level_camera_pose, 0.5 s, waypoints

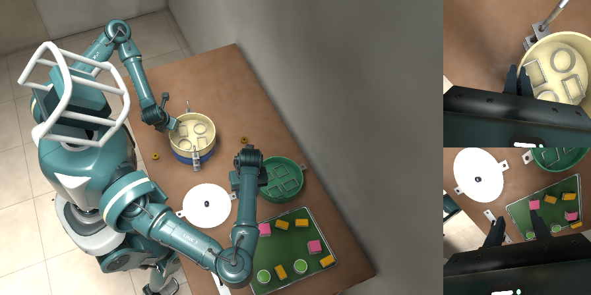R 66 1208 591, 0 100 0, 99 0 17, 48. L -207 1343 956, 21 88 42, 89 1 -46, 5. Base. Camera 1435, -1 85 53, 100 1 0
R516802398500600500599500517048 L448836489521588542589501454005 B500500500

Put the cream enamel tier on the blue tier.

L448837489522588542589500454000
